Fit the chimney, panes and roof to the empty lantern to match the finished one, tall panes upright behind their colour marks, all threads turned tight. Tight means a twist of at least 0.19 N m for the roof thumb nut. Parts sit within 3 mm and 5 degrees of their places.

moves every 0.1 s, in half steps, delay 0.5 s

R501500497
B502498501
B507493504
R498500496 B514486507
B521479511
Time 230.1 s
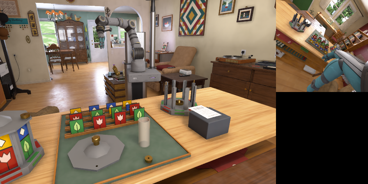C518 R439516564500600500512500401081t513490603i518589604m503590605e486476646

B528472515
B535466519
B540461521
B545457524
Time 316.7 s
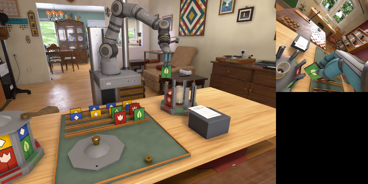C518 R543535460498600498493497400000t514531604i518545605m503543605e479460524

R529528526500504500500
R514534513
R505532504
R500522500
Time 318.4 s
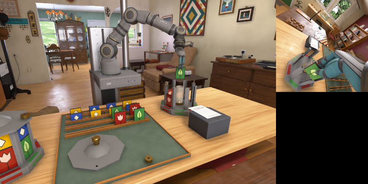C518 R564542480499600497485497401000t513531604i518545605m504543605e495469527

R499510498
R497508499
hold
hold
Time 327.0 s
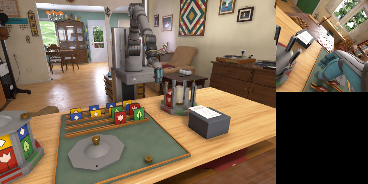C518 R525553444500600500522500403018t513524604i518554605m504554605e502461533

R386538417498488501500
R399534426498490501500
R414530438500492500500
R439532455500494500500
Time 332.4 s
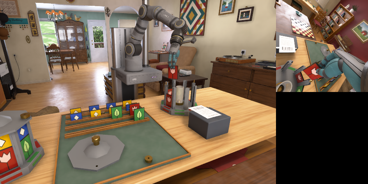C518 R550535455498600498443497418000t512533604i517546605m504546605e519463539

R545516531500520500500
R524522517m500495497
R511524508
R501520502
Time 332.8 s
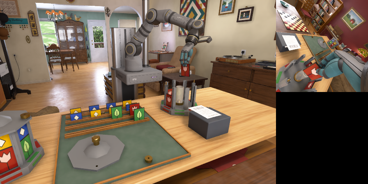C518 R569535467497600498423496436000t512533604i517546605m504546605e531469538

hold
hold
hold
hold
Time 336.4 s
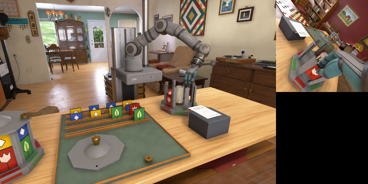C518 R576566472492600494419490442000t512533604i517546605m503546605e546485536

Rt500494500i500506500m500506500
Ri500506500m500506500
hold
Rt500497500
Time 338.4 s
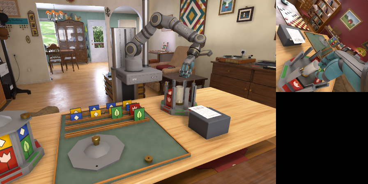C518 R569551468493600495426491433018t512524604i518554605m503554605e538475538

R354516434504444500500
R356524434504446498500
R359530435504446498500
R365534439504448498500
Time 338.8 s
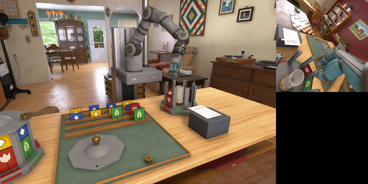C518 R549549458495600496446494416018t512524604i518554605m503554605e525466539

R371534441504450498500
R376534442502454499500
R379532443501456497500
R380532445501456497500e351540446
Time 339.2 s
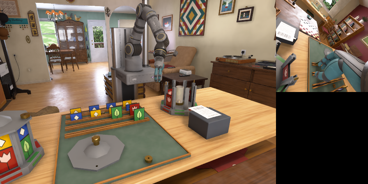C518 R527552448496600498472497404018t512524604i518554605m503554605e514462537

R377532444501454497500
R379530443500454496500
R386528448498458496500
R400526455498464496500
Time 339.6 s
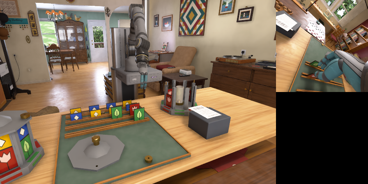C518 R508558439497600500498500400018t512524604i518554605m503554605e502463529

R425530467498474496500
R449536479499482498500
R472538490
R488532495
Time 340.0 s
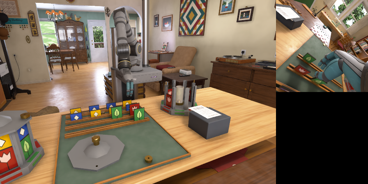C518 R491563431498600501522501402018t512524604i518554605m503554605e479470520

R496522497
hold
hold
hold
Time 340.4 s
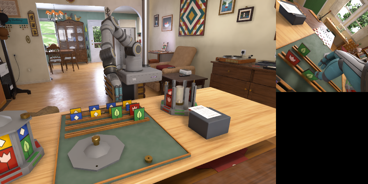C518 R479568425500600500536500407018t512524604i518554605m503554605e463482517

R500500500
R500506500
R500512500t501502500i500497500m500498500
R500524500t501504500i500494500m500495500
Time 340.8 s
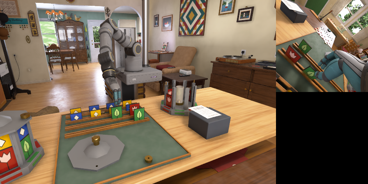C518 R478571425500600500537500407018t512524604i518554605m503554605e461486516

R500532500
R500534500t500504500i500494499m500495500
R500528500t500503500i500494499m500495500
R500518500t500503500i500495500m500495500
Rt500503500i500496500m500495500
Rt500501500i500499500m500497500
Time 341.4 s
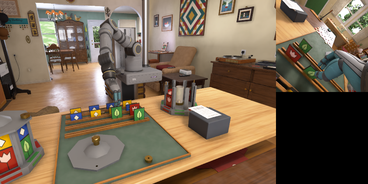C518 R478573425500600500537500407014t513525604i518552606m503552605e461486516

Rt500504499i500498499m501500500
Rt501509497i499496498m501499499
Rt501512496i499493497m501498498
Rm500497498
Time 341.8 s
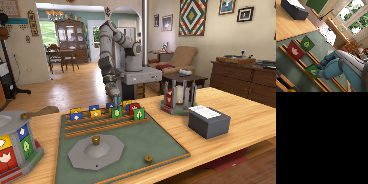C518 R478578425500600500537500407004t513529604i518545605m503546605e460489514

Ri500492497m500496498
hold
R500492500
R500480500
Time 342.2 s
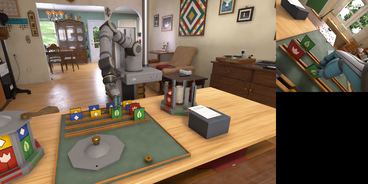C518 R478578425500600500537500407002t513530604i518544605m504545605e460489514

R500460500
R503440501
R507416501
R517400503500502500500
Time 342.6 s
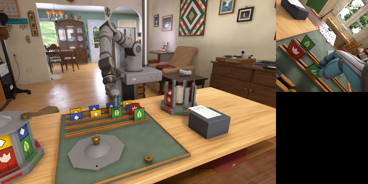C518 R478578425500600500537500407001t513531604i519544605m504545605e460489514

R535394507498506501500
R558400513498512501500
R589414520498518501500
R614430525500524500500
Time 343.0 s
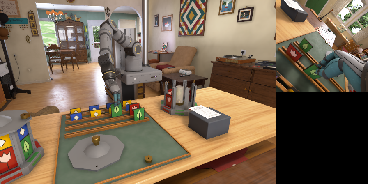C518 R478572425500600500537500407001t513531604i519544605m504545605e460487515

R632442529500526500500
R641446529500528500500
R644448532497530499500t502511496
R644448532497532499500
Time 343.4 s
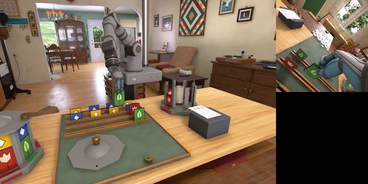C518 R483557426499600499533500406001t513531604i519544605m504545605e465477520

R646448531497532499500
R646448531497532499500e581486530
R649452532497530499500
R647458532497530499500
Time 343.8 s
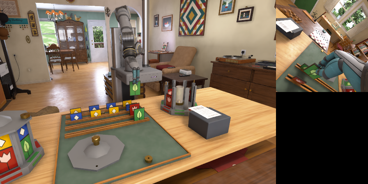C518 R503548431499600499520500402001t513531604i519544605m504545605e482467524

R641470529497530499500
R631480527497528499500
R611492524497524499500
R591500519497520499500
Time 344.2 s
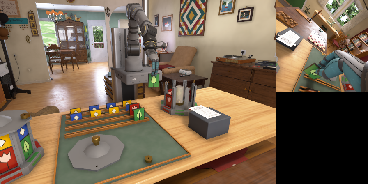C518 R525540436499600499504499400001t513531604i519544605m504545605e498462530

R564516515498514501500
R540528509
R521534505500504500500
R507532501
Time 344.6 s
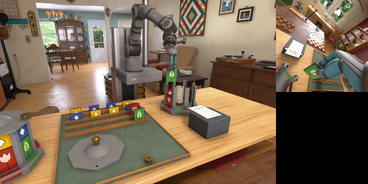C518 R546536441499600497489497401001t513531604i519544605m504545605e507462531

R503522501
hold
hold
hold
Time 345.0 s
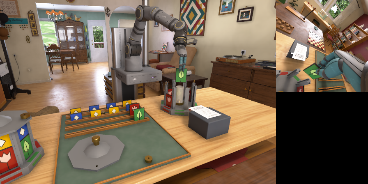C518 R556538443498600497481496402001t513531604i519544605m504545605e514465530

hold
R496504497501506497500
R495510496501510497500
R495514496501510497500
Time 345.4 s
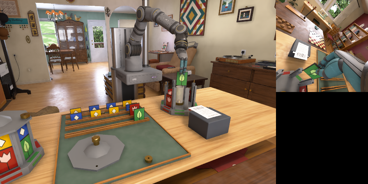C518 R557542443498600497481496402001t513531604i519544605m504545605e515466528

R496514497
R497514499
R497514499
R499512498
R499512498
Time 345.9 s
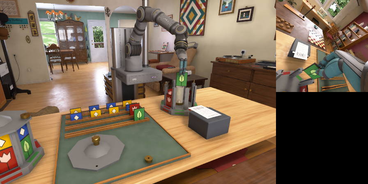C518 R557543443499600497478497403001t513531604i519544605m504545605e516466528

hold
hold
hold
hold
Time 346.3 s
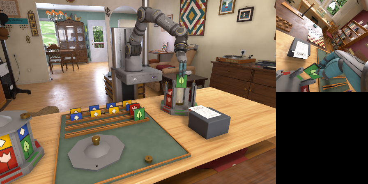C518 R557545443500600497476497403001t513531604i519544605m504545605e516467527

R498506501
R498516501
R500532500
R500548500
R499568498
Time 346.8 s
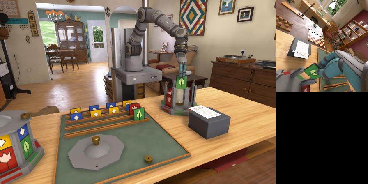C518 R557546443500600497476497403001t513531604i519544605m504545605e517468527

R497584499
R497592499
R500594500
R498582501
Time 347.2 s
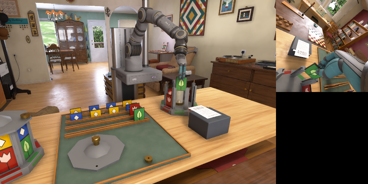C518 R557549443500600497476497403001t513531604i519544605m504545605e517468527

R500570500t502508498i499494498m500497499
R497550499t501503499i499498499m500499499
R500536500t500499500i500501500m500501500
Rt500499500i500501500
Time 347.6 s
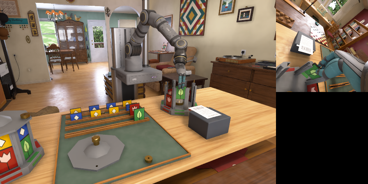C518 R557561443499600497476497403001t513531604i519544605m504545605e521472524

Rt500498500i500502500m500502500
Rt500498500i500502500m500503500
R497502499t500494500i500507500m500508500
Ri500508500
